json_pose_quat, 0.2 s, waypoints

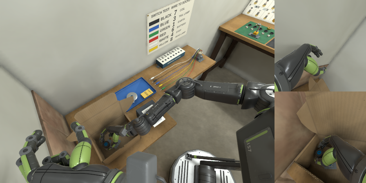R 666 40 61, 36 68 -64, 89 -46 1, 39, tips 15 20 124, 23 72 125, 6 76 126, -10 43 56, -22 41 51. L 604 127 512, 70 -67 -26, -72 -65 -24, 46, tips 15 -16 124, 24 -77 125, 6 -77 125, -10 -40 66, -21 -39 60. Base. Camera 417 166 758, 21 -55 -81, -96 -27 -7
{"right": {"position": [0.666, 0.040, 0.061], "rotation": [0.217, -0.773, -0.471, -0.365], "gripper": 0.039, "thumb": [0.015, 0.020, 0.124], "index": [0.023, 0.072, 0.125], "middle": [0.006, 0.076, 0.126], "ring": [-0.010, 0.043, 0.056], "little": [-0.022, 0.041, 0.051]}, "left": {"position": [0.604, 0.127, 0.512], "rotation": [0.154, 0.694, -0.386, 0.588], "gripper": 0.046, "thumb": [0.015, -0.016, 0.124], "index": [0.024, -0.077, 0.125], "middle": [0.006, -0.077, 0.125], "ring": [-0.010, -0.040, 0.066], "little": [-0.021, -0.039, 0.060]}, "base": [0.000, 0.000, 0.000]}

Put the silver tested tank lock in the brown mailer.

{"right": {"position": [0.658, 0.033, 0.098], "rotation": [0.217, -0.774, -0.471, -0.363], "gripper": 0.040, "thumb": [0.015, 0.019, 0.124], "index": [0.023, 0.073, 0.125], "ring": [-0.010, 0.042, 0.058], "little": [-0.022, 0.041, 0.053]}, "left": {"position": [0.603, 0.127, 0.512], "index": [0.024, -0.076, 0.125], "little": [-0.021, -0.039, 0.059]}}
